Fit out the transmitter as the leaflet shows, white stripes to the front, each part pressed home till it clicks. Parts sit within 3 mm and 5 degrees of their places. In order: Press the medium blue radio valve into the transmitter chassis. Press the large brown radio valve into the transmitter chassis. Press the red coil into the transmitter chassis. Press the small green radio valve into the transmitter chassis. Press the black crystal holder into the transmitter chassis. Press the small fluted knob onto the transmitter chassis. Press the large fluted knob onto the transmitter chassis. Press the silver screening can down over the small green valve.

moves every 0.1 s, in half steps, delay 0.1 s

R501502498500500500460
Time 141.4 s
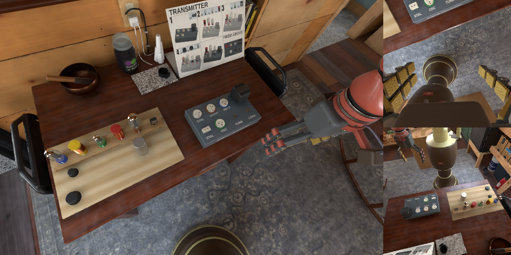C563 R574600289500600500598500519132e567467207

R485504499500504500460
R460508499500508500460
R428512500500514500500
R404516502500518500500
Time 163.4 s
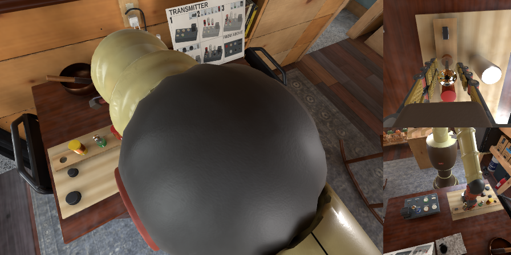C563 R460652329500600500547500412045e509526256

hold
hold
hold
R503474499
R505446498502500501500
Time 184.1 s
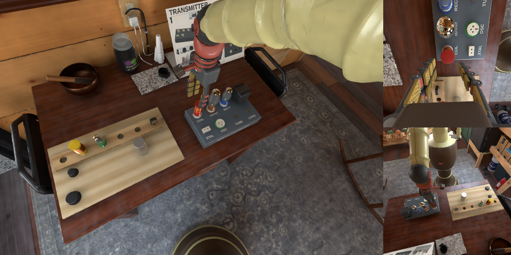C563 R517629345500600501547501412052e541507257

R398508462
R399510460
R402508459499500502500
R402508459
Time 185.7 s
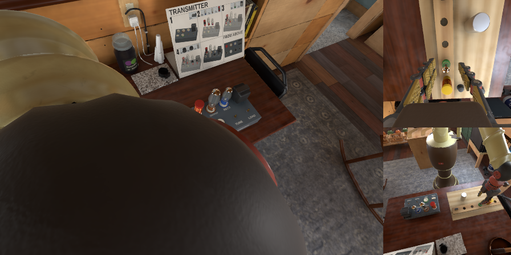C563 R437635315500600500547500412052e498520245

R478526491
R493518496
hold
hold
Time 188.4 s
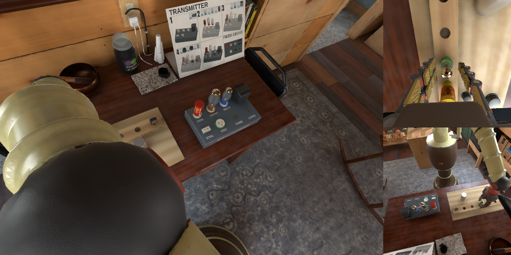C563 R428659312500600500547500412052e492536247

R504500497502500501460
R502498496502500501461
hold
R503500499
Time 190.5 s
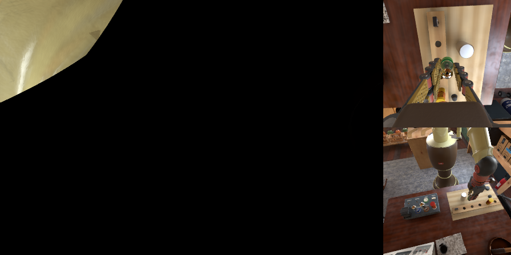C563 R459631318499600500547501412029e512508245

R616494520
R618494521
R618494521
R617494523
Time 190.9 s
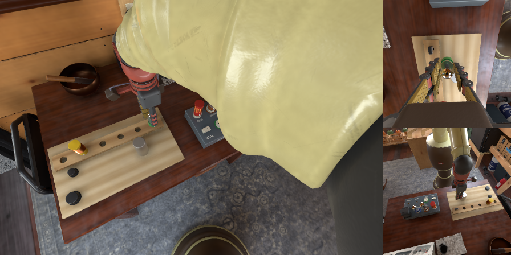C563 R482630323499600500547501412029e524502246

R615494522
R616496520
R616496520
R618494521
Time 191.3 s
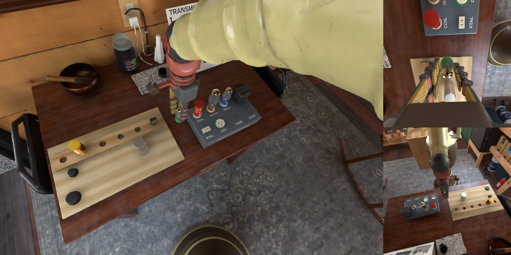C563 R506629328499600500547500412029e536499248

R618498521
R616502520
R613516521
R605530519
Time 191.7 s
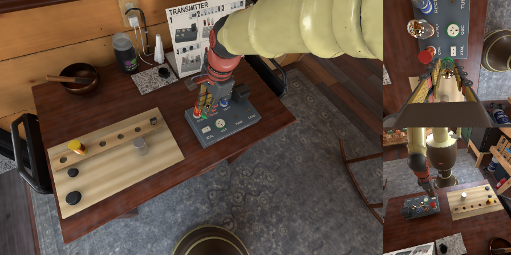C563 R529628333499600500547500412029e548498250

R578552514
R550564508
R521560502
R507544499
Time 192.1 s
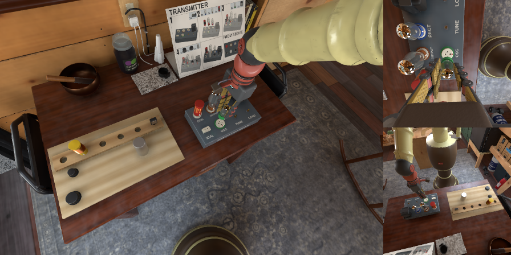C563 R546637337500600500547500412029e555503255

R499522497
hold
hold
hold
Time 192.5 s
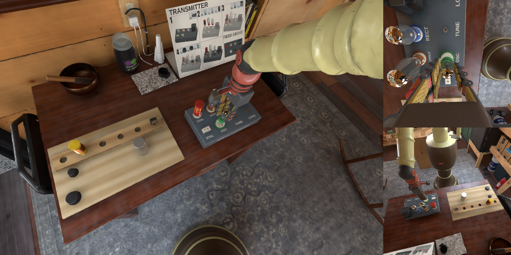C563 R547643337500600500547500412029e555506257

hold
hold
hold
R499502497
hold
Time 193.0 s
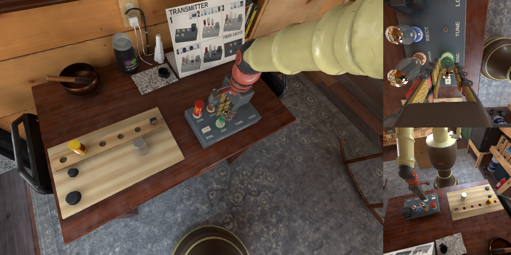C563 R547643337500600500547500412029e555506257

hold
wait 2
R503504499
R503510499
R503512499
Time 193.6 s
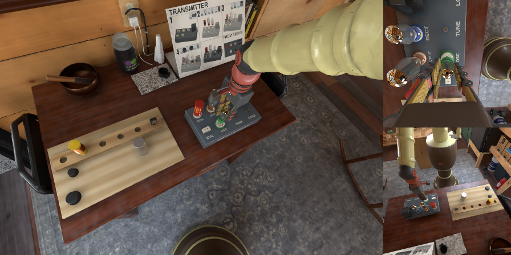C563 R546644337500600500547500412029e555506257

R503512499
R501512498
R501512498
R501512498
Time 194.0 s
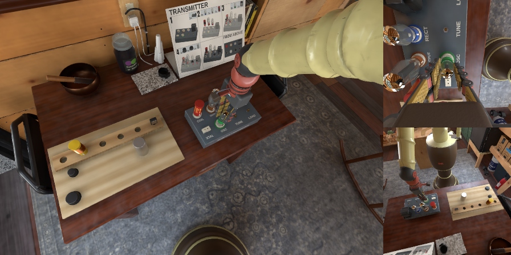C563 R547646337500600500547500412029e555508258

R501512498
R501514498
R501514498
R501516498
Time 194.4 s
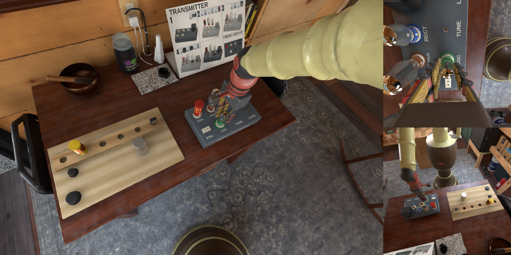C563 R547648337500600500547500412029e555509259

R501516498
R501518498
R501518498
R501518498
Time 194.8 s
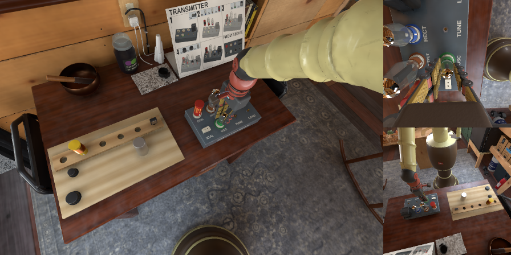C563 R547649337500600500547500412029e555510260

R501520498
R501502498
hold
hold
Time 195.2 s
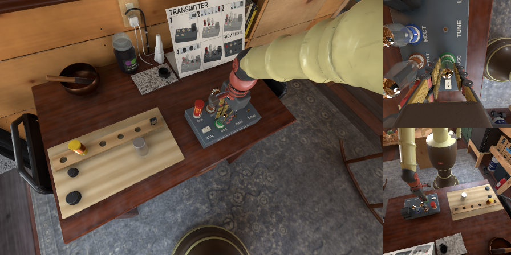C563 R547649337500600500547500412029e555511260

hold
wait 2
R501500498
R501498498
hold
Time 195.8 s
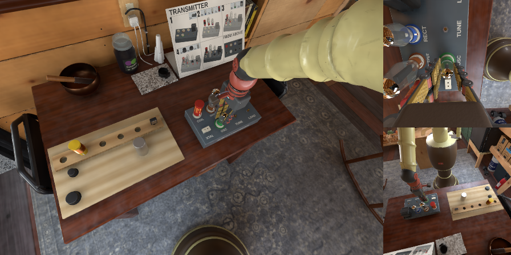C563 R547649337500600500547500412029e555510260

hold
hold
R501498498500500500517
hold
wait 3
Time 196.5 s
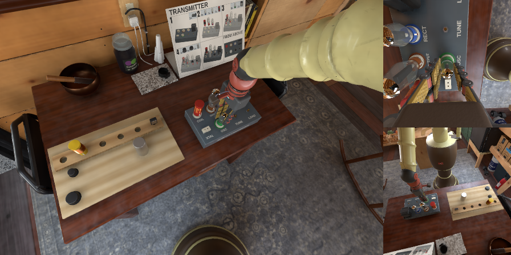C563 R547649337500600500547500412029e555510259

hold
hold
hold
hold
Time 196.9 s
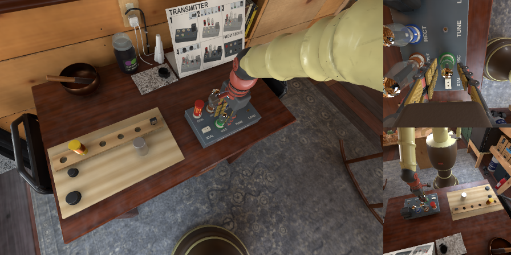C563 R547649337500600500547500412046e555510259

hold
R501476498
R501448498
R501414498
R500400496
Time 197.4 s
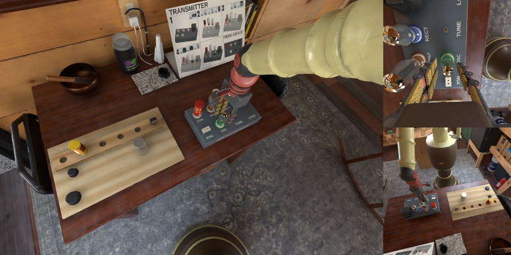C563 R547644337500600500547500412046e555507257

R498390499
R491398500499500502485
R457434500
R421478499
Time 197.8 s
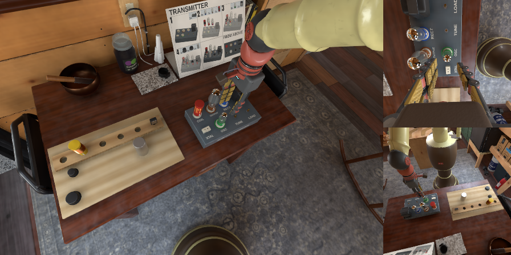C563 R546623337500600501547501412046e556496249

R399520499
R395536501498500499500
R396544500
R400542497
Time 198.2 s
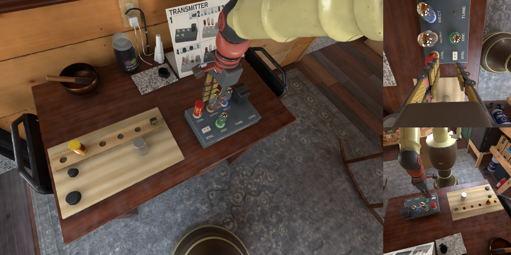C563 R528623337500600500547499412032e547498251

R400542497
R402542498
R401546500
R401546500
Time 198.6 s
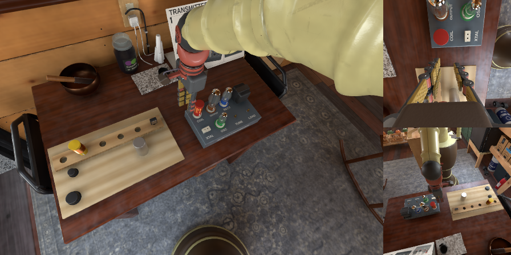C563 R507632337501600499547499412031e536506254

R399544499
R403544499
R417544499
R436546498
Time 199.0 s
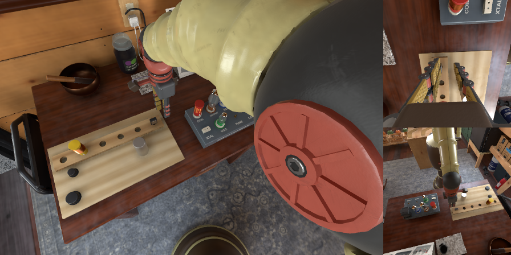C563 R486641337501600499547499412031e524516257

R460542499
R480534499
R494518499
hold
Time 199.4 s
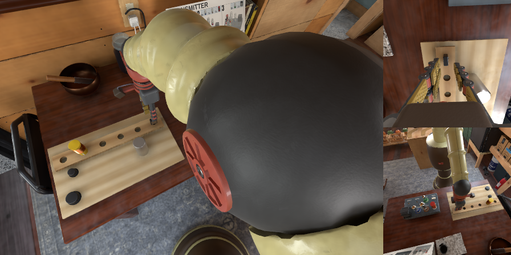C563 R476649337501600499547499412031e518524259

R504500497
hold
hold
hold
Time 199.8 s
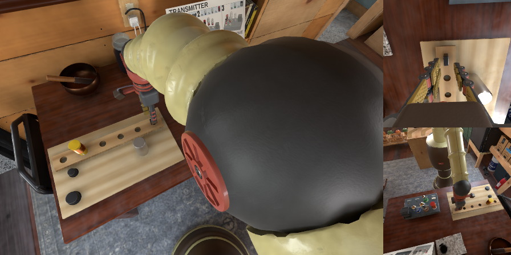C563 R476650337500600500547500412031e518524259

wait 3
R504520502
R503542504
R504560502
R502558501502500501500
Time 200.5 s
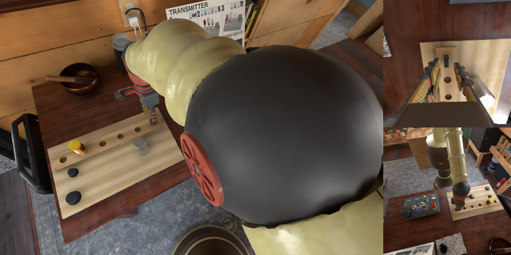C563 R476654338500600499547499412031e517527260

R504544497
R503528495
R502512496
hold
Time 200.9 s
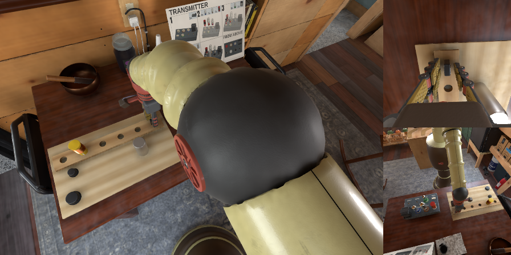C563 R476663338500600500547500412031e516533262

hold
R503500499500500500469
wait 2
R501500498
hold
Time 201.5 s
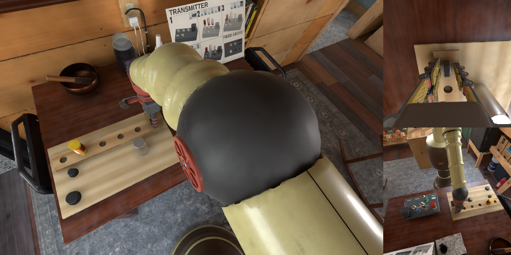C563 R476664338500600500547500412031e516533262

hold
hold
hold
hold
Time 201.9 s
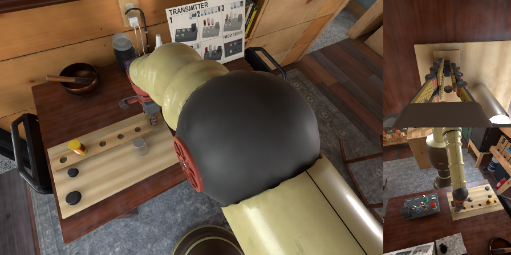C563 R476664338500600500547500412013e516533262

hold
hold
hold
hold
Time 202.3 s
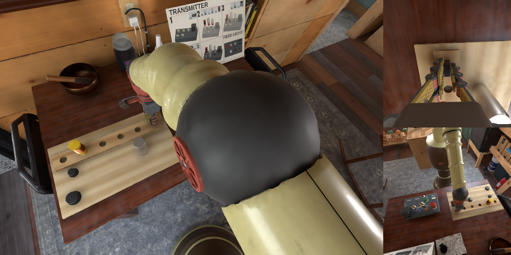C563 R476664338500600500547500412012e516533262

hold
R503476499
R505448498
R520420497
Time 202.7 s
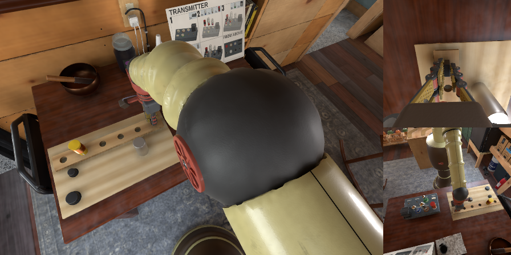C563 R476661338500600500547500412012e516533262

R540412489
R563418488
R581432484
R595450482
